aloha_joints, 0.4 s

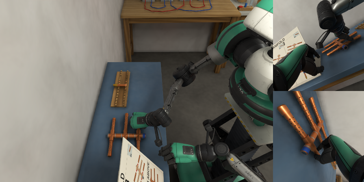R joints 44 18 -62 93 -5 -105 48, 500 -116 22, -8 -51 -85, 99 -15 0, 3, tips 15 34 125, 16 59 126, 7 45 63, -10 43 56, -22 41 51. L joints 12 56 -52 135 -27 -51 79, 416 93 75, 51 -20 -84, -83 15 -54, 19, tips 15 -23 124, 15 -71 126, 6 -43 74, -10 -40 66, -22 -39 60. Torso joints 285. Base. Camera 570 479 837, -8 -72 -69, -99 15 -3
[0.211, 0.975, -0.909, 2.362, -0.466, -0.897, 1.373, 0.20, 0.015, -0.023, 0.124, 0.015, -0.071, 0.126, 0.006, -0.043, 0.074, -0.010, -0.040, 0.066, -0.022, -0.039, 0.060, 0.775, 0.307, -1.078, 1.620, -0.083, -1.828, 0.835, 0.03, 0.015, 0.034, 0.125, 0.016, 0.059, 0.126, 0.007, 0.045, 0.063, -0.010, 0.043, 0.056, -0.022, 0.041, 0.051, 0.285, 0.000, 0.000, 0.000]

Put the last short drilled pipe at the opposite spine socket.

[0.481, 0.678, -0.980, 2.210, -0.150, -1.257, 0.993, 0.00, 0.016, -0.040, 0.120, 0.017, -0.054, 0.121, 0.006, -0.043, 0.072, -0.010, -0.040, 0.064, -0.021, -0.039, 0.057, 0.780, 0.310, -1.073, 1.632, -0.079, -1.839, 0.828, 0.07, 0.014, 0.032, 0.125, 0.015, 0.061, 0.126, 0.007, 0.045, 0.062, -0.010, 0.043, 0.055, -0.021, 0.041, 0.052, 0.285, 0.000, 0.000, 0.000]
